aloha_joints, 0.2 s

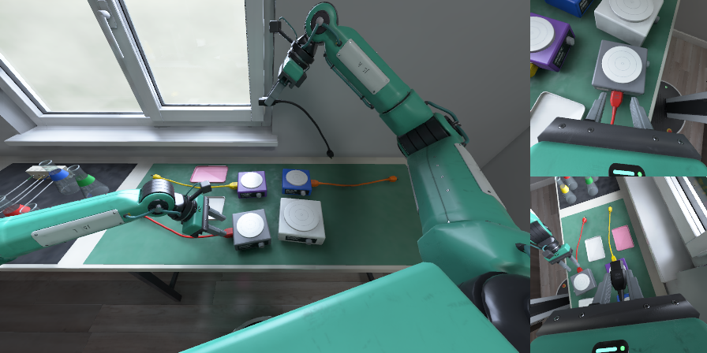R joints 88 42 -56 89 -80 91 -18, 659 -191 374, 21 53 -82, 92 -38 -1, 27. L joints 78 43 -93 121 -91 51 -21, 454 27 79, -5 -58 -81, -100 9 -1, 44. Torso joints 648. Base. Camera 135 -23 581, 69 -20 -70, -28 -96 0
[1.367, 0.745, -1.614, 2.113, -1.595, 0.897, -0.361, 0.40, 1.537, 0.738, -0.971, 1.547, -1.389, 1.580, -0.319, 0.24, 0.648, 0.000, 0.000, 0.000]

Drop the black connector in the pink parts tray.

[1.367, 0.745, -1.614, 2.114, -1.595, 0.897, -0.361, 0.40, 1.549, 0.635, -1.002, 1.410, -1.441, 1.555, -0.375, 0.00, 0.648, 0.000, 0.000, 0.000]
